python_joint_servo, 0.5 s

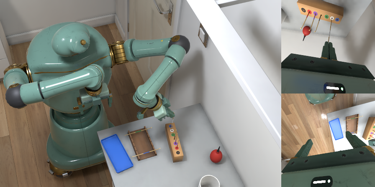R joints 141 5 -85 89 -96 121 -133, 410 43 287, 0 0 -100, 0 100 0, 110. L joints 151 48 -126 117 -141 136 -93, 488 361 197, 9 61 -79, -99 15 -1, 1. Torso joints 184. Camera 1357 -126 1649, -56 22 -80, 33 94 3
right.servo_j([2.457, 0.087, -1.483, 1.552, -1.684, 2.106, -2.328])
right.gripper.move(0.110)
left.servo_j([2.638, 0.836, -2.201, 2.043, -2.453, 2.369, -1.628])
left.gripper.move(0.001)
torso.move(0.184)

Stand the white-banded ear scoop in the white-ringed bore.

left.servo_j([2.604, 0.859, -2.210, 2.061, -2.474, 2.342, -1.594])
left.gripper.move(0.000)
